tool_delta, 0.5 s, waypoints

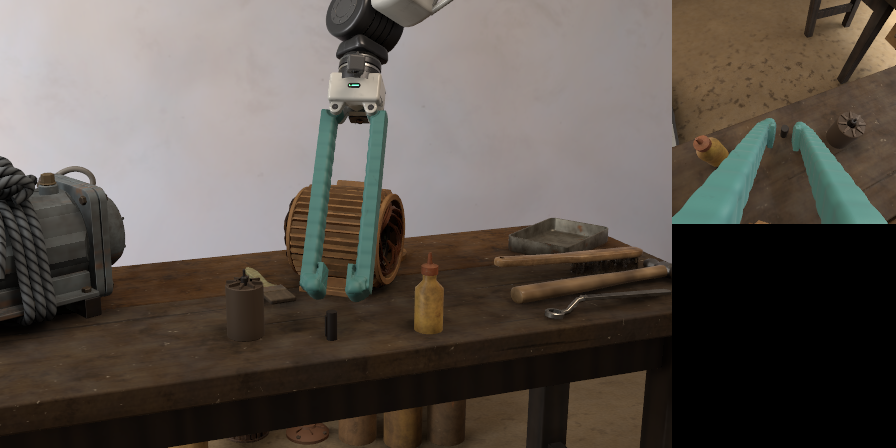R -1 410 1216, -11 83 -55, -98 0 20, 30. Camera 484, 0 26 97, 100 1 0

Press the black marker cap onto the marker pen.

R492501538500500500500
